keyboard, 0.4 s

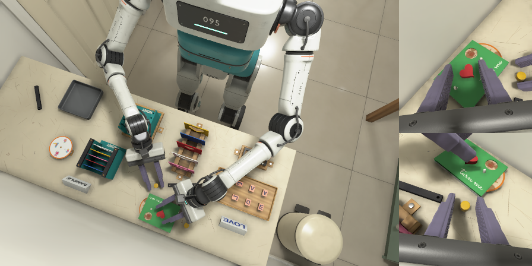R -164 966 67, 16 70 -70, -98 1 -22, 38. L -126 934 -36, -67 68 -30, -41 0 91, 46. Base. Camera 1789, 0 96 27, 100 0 0

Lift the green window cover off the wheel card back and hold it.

R> a20 r44 s9 i5 q4 j2 z40 L> a7 f22 s5
